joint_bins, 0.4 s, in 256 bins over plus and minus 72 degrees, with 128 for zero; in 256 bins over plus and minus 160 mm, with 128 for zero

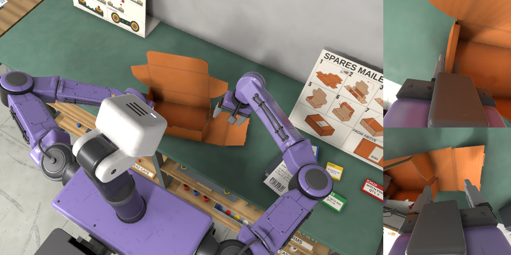R joints 85 22 94 81 -53 -97 70, 531 -2 93, -8 27 -96, 29 -92 -28, 80. L joints 110 74 48 133 -108 -80 109, 447 300 23, 43 16 -89, 30 -95 -2, 13. Torso joints 674. Base. Camera -56 -247 1131, 41 28 -87, 52 -85 -3

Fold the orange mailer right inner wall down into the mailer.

127 131 121 128 117 125 127 217 128 128 128 128 128 128 128 16 128 128 128 128
